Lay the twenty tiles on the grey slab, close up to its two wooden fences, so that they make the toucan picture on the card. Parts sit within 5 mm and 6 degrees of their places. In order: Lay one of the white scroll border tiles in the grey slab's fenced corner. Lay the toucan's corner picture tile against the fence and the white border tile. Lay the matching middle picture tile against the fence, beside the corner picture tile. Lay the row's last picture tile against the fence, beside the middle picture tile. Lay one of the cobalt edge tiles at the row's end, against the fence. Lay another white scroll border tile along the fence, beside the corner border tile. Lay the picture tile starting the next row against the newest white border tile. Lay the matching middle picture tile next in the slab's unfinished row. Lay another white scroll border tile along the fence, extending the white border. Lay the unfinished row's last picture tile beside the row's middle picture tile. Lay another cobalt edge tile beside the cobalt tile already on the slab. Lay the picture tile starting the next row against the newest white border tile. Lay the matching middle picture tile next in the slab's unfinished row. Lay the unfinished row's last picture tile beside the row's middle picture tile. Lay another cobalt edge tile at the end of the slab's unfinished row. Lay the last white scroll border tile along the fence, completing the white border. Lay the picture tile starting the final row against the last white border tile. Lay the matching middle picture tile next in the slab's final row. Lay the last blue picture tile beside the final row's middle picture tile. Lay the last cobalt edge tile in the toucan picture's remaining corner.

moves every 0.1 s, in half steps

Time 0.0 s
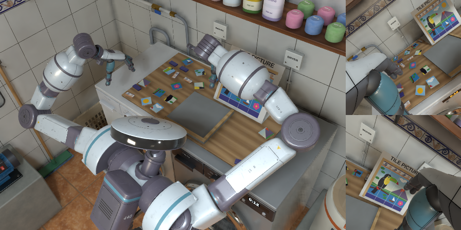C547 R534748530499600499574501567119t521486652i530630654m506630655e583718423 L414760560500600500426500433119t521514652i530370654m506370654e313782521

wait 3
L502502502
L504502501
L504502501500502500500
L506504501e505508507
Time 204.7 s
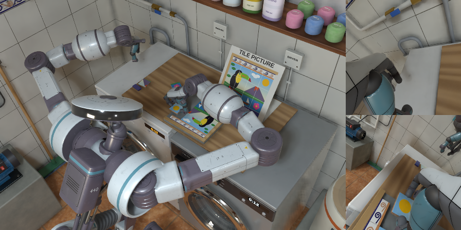C547 R478818554498600500424499565031t524524634i524593635m509556578e566765447 L424794642500600502495502400037t523482642i523402644m509446593e311757583

R496532503
R498526500t499507499
R495516497
R495510493
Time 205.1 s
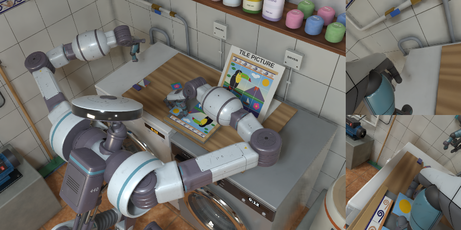C547 R478824554498600499424499565031t523523635i524593635m509556578e566767448 L424794642500600502495502400037t523482642i523402644m509446593e311758583

R495510493
R497512494
R497512496
hold
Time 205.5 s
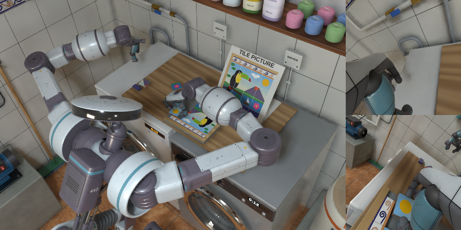C547 R477824553499600499424500565031t520524635i524593635m509556578e565767448 L424794642500600502495502400037t523482642i523402644m509446593e311758583

Rt504507498
hold
hold
R500508498t502504499i501496499
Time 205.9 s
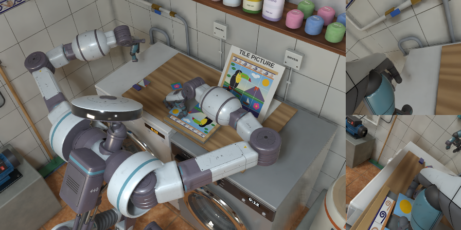C547 R477824553500600499424501565031t520524634i524593635m509556578e565767448 L424794642500600502495502400037t523482642i523402644m509446593e311758583

R500506498t500500501i500499500
R500500498t500499501i500500501
R500494498t499499501i500500502
R502490502t498499502i499500503
R505488505500500500500t500498503i499500503
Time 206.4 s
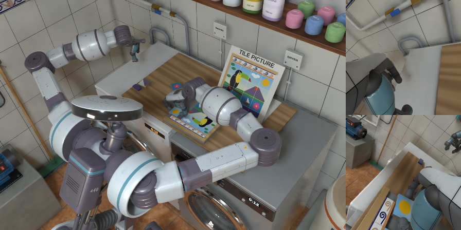C547 R477823553498600499424499565033t519523636i524595638m509556578e566767448 L424794642500600502495502400037t523482642i523402644m509446593e311758583

R508488511493500491500t499496507i499503506e490470526
R508488515486500484500t499497505i499503505m500499503e480454545
R507488509483500480500t499498503m500499506
R508490497483500480500t501500501m500499507
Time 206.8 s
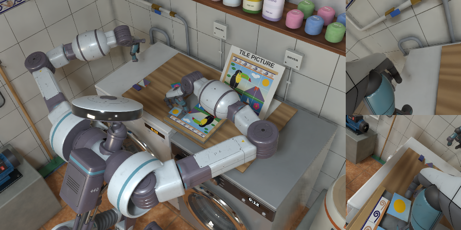C547 R479821555507599492424511565037t518519642i523598644m509555581e563760454 L424794642500600502495502400037t523482642i523402644m509446593e311758583

R517496481t503500500m500500507
R525498474m500500505
R524500472
R517498479
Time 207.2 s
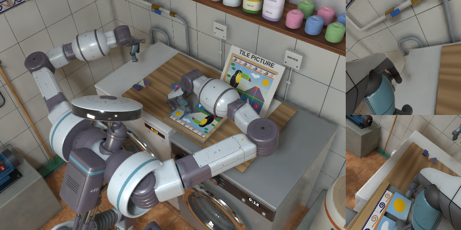C547 R483820550512598487425517564037t521519642i523598644m509555589e563758452 L424794642500600502495502400037t523482642i523402644m509446593e311758583

R512500486
R509500493e503492490
R505502495e501490494
Ri500498500e500492498
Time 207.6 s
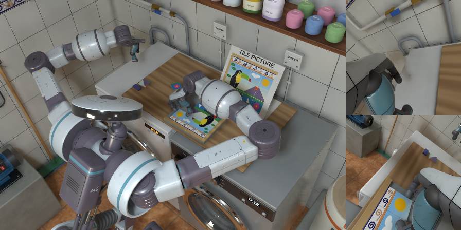C547 R485820549512598488425517564038t521519642i522600644m509555589e564757449 L423794642500600502495502400037t523482642i523402644m509446593e311758583

Ri500497500
hold
Ri500496500
R498500502i500495500 L502502498500506500500t499503506i499497506
R491496507 L503506493500516500500t499502505
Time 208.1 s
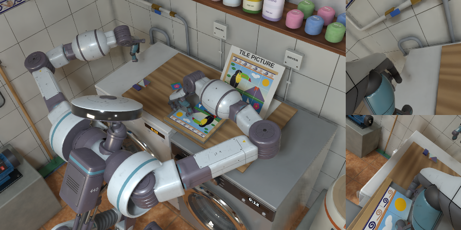C547 R485820549512598488425517564038t521519642i522600644m509555589e564757449 L424794642500600502494502400039t522483644i522401646m509446593e311758583

R487482510 L504510487500532500500i499498504
R487464510500500498500i500496500 L505516481500548500500t500499501
R508456497500508500500t501499501i500501500m500500502 L505522477500560500500
R537464476500522500500m500500503 L508524473500568500500
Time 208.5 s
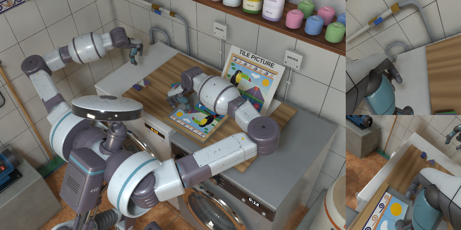C547 R483814550512598487426518565036t521519642i523595644m509555589e563754451 L425797638499600502465502406041t522483648i521399650m509446593e305761580

R576474455502540502500t501500500m500500503e528482403 L510524470500572500500t500502501e475516483
R602478437505552503500i500501500e532482370 L512524470498574498500
R617480428505558503500i500501500e529488350 L510524470498574498500
R616484424505560503500m500500501e519496352 L506526473498574498500
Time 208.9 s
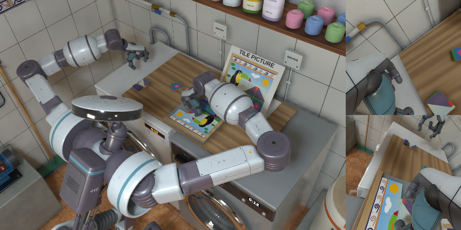C547 R501810538506599486451515586037t522519642i523597644m509555592e569751427 L427802632499600503424501435042t522485649i521399650m509446593e300765576

R617482426504562501500e509496355 L508524475498574498500
R617488426502562502500e502502362 L508528475498574498500
R619490426502562500500e495506369 L510526474498574498500
R619488428504562499500e488508376 L512524474498574500500e523492517
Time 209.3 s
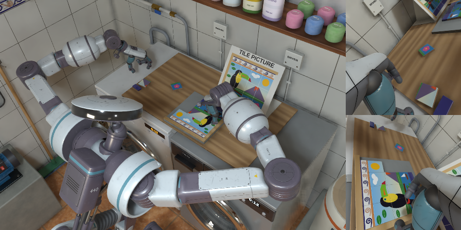C547 R524807524499599488491512599037t522519642i523598644m509554593e570751399 L429807627501600503402501480042t522485649i521399650m509446593e300765576

R617490426504562497500e483512385 L512528472498572500500e530490524
R617484428504560497500e480508392 L512524472498572500500
R615484427504560497500 L508524475496570501500
R617480428504562497500 L509522477496566503500
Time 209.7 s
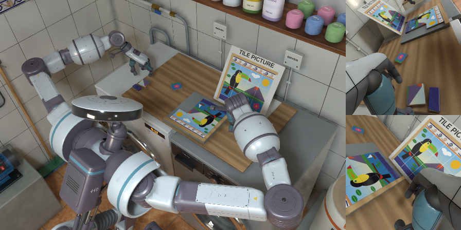C547 R544805511495600492527509596037t522519642i523598644m509554593e566754376 L431811622501600503403501523042t522485649i521399650m509446593e306764581

R617482428501562496500 L509520480498554502500
R617482428501562496500e478512434 L508514485498540502500
R615482429501562494500e480508446 L503508492498524500500
R615480429501562494500e482502456 L501504496498512500500
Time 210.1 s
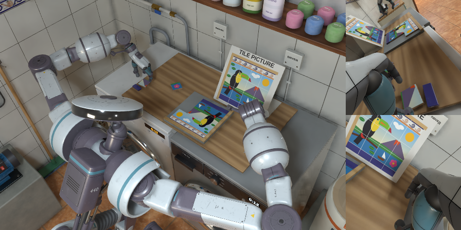C547 R570801495494600497569507572037t522519642i523598644m509554593e561757362 L432814618502600501417501556042t522485649i521399650m509446593e313763585

R615482429501560494500
R615482431501560494500
R612484433499560494500 L500500500
R603484441497556494500
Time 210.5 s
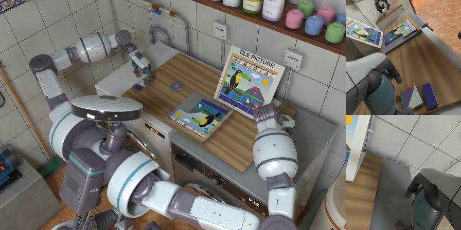C547 R589798482495600501590504543037t522519642i523598644m509554593e558759356 L432815618502600501418501557042t522485649i521399650m509446593e313763585

R584488451497544494500
R562490465497532494500e501492504
R537494478497520496500
hold
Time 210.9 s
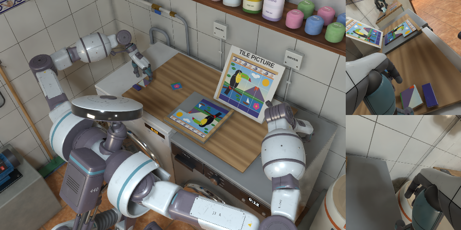C547 R605796472498600501599502514037t522519642i523598644m509555593e558758356 L432815618501600501418501557042t522485649i521399650m509446593e313763585

R504500501
hold
hold
L500512500498500502500
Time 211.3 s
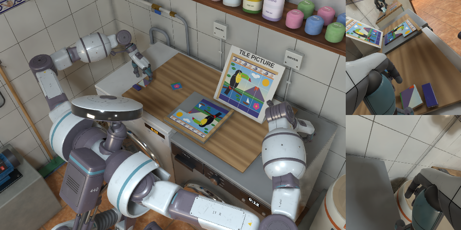C547 R606796472498600500599502513037t522519642i523598644m509555593e558758356 L432815618501600501418501557042t522485649i521399650m509446593e313763585

L498524498
L498534498
L498532500
L500526500
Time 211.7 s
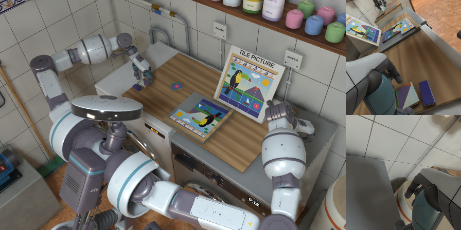C547 R606796472499600500599501513037t522519642i523598644m509555593e558758356 L432820618500600500418500557042t522485649i521399650m509446593e313764585

L500520500
L500512498
hold
hold
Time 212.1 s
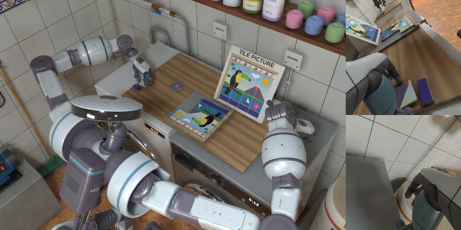C547 R606796472499600500599501513037t522519642i523598644m509555593e558758356 L432822618501600500418501557042t522485649i521399650m509446593e313765585

L500518500t500499497i501501497
L500532500t502495491i502505492
R500500500 L498540500t501495491i502505492
L496542501t500497498i502508492
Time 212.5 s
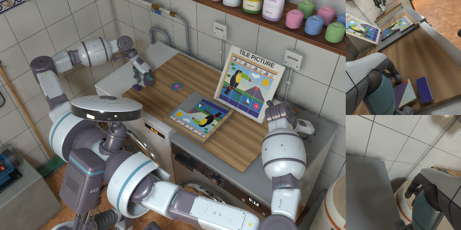C547 R606795472499600500599501513037t522519642i523598644m509555593e558758356 L432824618501600500418501557042t522484642i522399642m509446593e313766585

L500542498t500500504i502509493
L501542496i502508495
L504542497t502491498i500505501m500500498
Lt503482495i501509501m500501496
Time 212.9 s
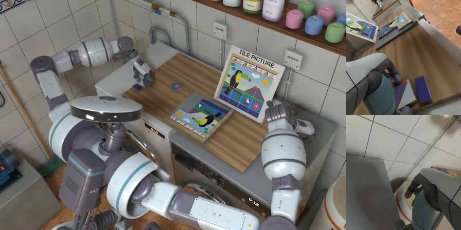C547 R606795471499600500599501513037t522519642i523598644m509555593e558758356 L432825618498600503418497557036t521484642i524409636m509446593e314766586

Lt504475493i502514499
Lt503477495m500500496
Lt503478496m500500496
L505526495t502481498i501508499m500500496
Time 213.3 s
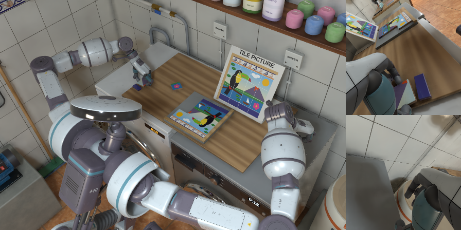C547 R606795472499600500599501513037t522519642i523598644m509555593e558758356 L431826619499600502418498557033t522482639i525413636m509446587e314766586

L505506495t502483499i500505500m500500496e496494499
L505490495t502484499i500504500m500500496
L505478495t502485499i500503500m500500496
L505466495t501488498i500501500m500500496
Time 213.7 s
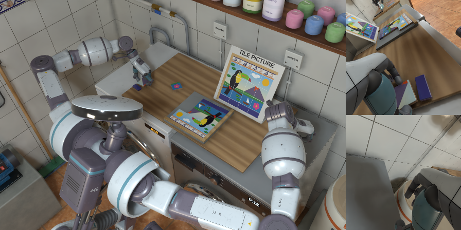C547 R606796473499600500599501513037t522519642i523598644m509555593e558758356 L431825619499600501418499557033t522483641i525412638m509446582e314765585

L505454495m500499497
L514456486t500493499i501505499
L532462469498502500500t500495499i501507498m500498499
L559466445498504500500t500494498i501508497
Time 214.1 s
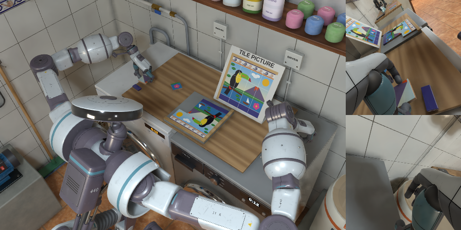C547 R606795472499600500599501513037t522519642i523598644m509555593e558758356 L434816615500600500418500557031t523478640i524408639m509445579e315763586

L582470425500506500500e544482524
L596474411500506500500e555478528
L600480407500506498500e560478526
L597490405498506498500e569482528
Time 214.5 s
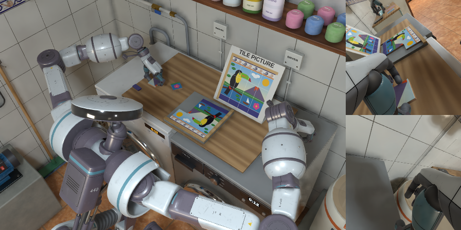C547 R606796472499600500599501513037t522519642i523598644m509555593e558758356 L452811599500600500420500561032t522479639i524409638m509444578e325759591

L598496407500506498500e575478528
L598504407500506498500e583484528
L598512407500506498500e585486526
L594522410498506498500e586490524
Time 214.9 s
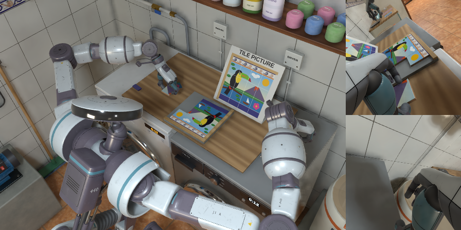C547 R606795472499600500599501513037t522519642i523598644m509555593e558758356 L468811583500600500423500563032t522479639i524409638m509444578e341756596

L585526419e586492520
L569524433500504498500e573498516
L551516450e554498510
L530508471e533498505
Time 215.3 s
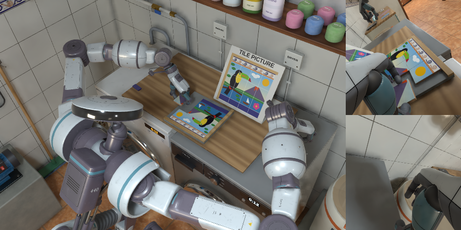C547 R606796472499600500599501513037t522519642i523598644m509555593e558758356 L485816566499600500425499566032t522479639i524409638m509444578e357754599

L512502488e512500502
Le500502500
hold
hold
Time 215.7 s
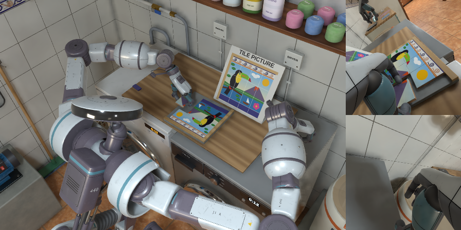C547 R606796472499600500599501513037t522519642i523598644m509555593e558758356 L487816565500600500425500566032t522479639i524409638m509444578e358754600

L504516497
L507530495
L505534495
L502524498
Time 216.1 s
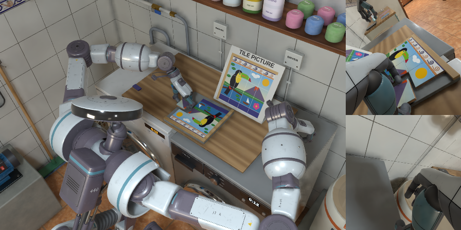C547 R606796472499600500599501513037t522519642i523598644m509555593e558758356 L488820564500600500425500566032t522479639i524409638m509444578e359756600

L495516495
L493510493e492496499
L493508493t500493499i501505498
L495510495
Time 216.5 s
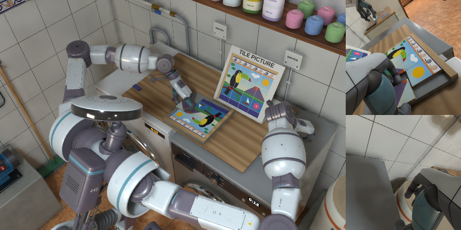C547 R606795472499600500599501513037t522519642i523598644m509555593e558758356 L487822563501600500425501566032t522479639i524409638m509444578e358756600

hold
L498510498
hold
hold
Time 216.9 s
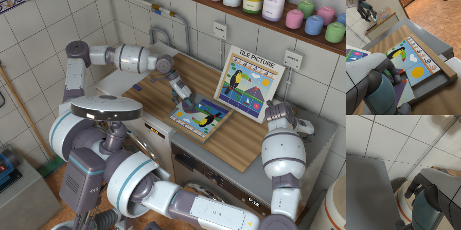C547 R606796472499600500599501513037t522519642i523598644m509555593e558758356 L487823563502600499424502565032t521479639i524409637m509444578e358757600

L500508498t500497500i500503500
L500504498t501500500i500501500
L500498498t500501501i500499501
L500492498t498500501i499499502
L500488500t498500503i500499503
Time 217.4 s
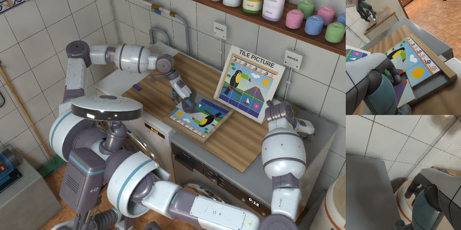C547 R606796472498600500599501513037t522519642i523598644m509555593e558758356 L487822563501600500425501566035t521481640i524407639m509444578e358756600

L503488504500500500500t498501503i499499503
L505490507493500491500t499502504i499498504
L506492511486500484500t501501502i499497504m500501505
L507492507483500478500t502500500i499497502m500500507
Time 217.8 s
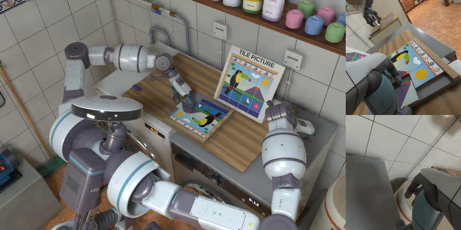C547 R606796472498600500599502513037t522519642i523598644m509555593e558758356 L488819564507600494425510566037t520482644i523404644m509445581e356759600

L510492499483500480500t503499499m500500507
L518496483488500488500m500500507e496512501
L523498476m500501506e519500503
L521500477e519492503
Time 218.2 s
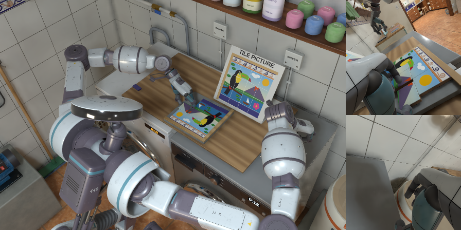C547 R606795472499600500599501513037t522519642i523598644m509555593e558758356 L491818561515598487426520565037t523482643i523403644m509445590e355762600

L516502484e512498502
L510500488
L507502491
Lt500499499
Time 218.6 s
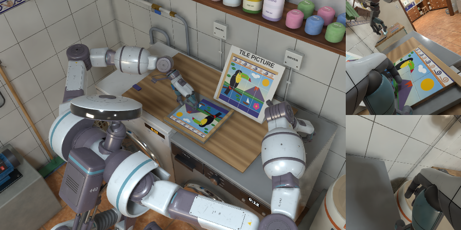C547 R606795472499600500599501513037t522519642i523598644m509555593e558758356 L493818559515598487426519565039t522483643i523403644m509446591e357762600

hold
Lt500498499
hold
Lt500497499
L498500500t499500505i499497505
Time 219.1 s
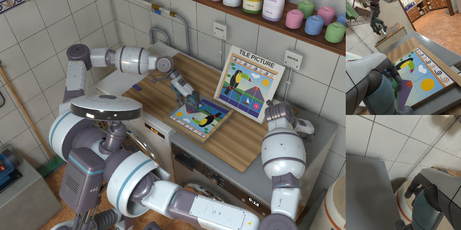C547 R606795472499600500599501513037t522519642i523598644m509555593e558758356 L493818559515598487426519565039t522484643i523403644m509446591e357762600

L493496505t499498505m500500501
L489484508t499497505i499497505
L489468510i500499502m500500502
L487462524502502500500t500499500m500500501
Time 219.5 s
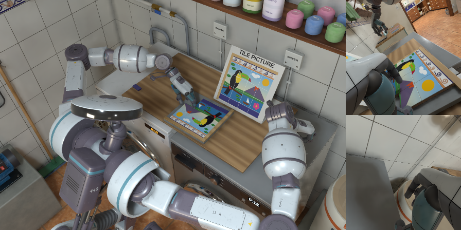C547 R606796472498600500599502513037t522519642i523598644m509555593e558758356 L492814560515598487426520565039t521481649i521399650m509446593e355761600

L483472551505502503500t500502500e490490497
L476486582507508507500t501504500e496492499
L469488608507518509500e502492500
L465490622510532511500
